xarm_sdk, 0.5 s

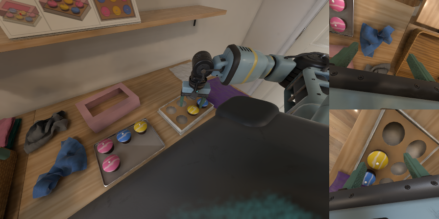R 372 -364 109, 1 0 -100, 65 76 0, 84. L 422 270 257, 0 0 -100, -1 100 0, 110. Base. Head -35 50. Camera 144 -44 510, 53 -37 -77, -57 -82 0
right.set_servo_cartesian([371.8, -363.6, 109.0, 179.8, 0.5, 139.2])
right.set_gripper_position(647)
left.set_servo_cartesian([421.6, 269.6, 256.6, -179.8, -0.1, -179.5])
left.set_gripper_position(850)
base.move(0.0, 0.0, 0.0)
head.move(-35.0, 50.0)

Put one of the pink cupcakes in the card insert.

right.set_servo_cartesian([369.3, -257.1, 108.4, 179.6, 0.2, 138.3])
left.set_servo_cartesian([421.9, 269.8, 256.4, -179.7, -0.1, -179.5])
base.move(0.2, 0.0, 0.0)
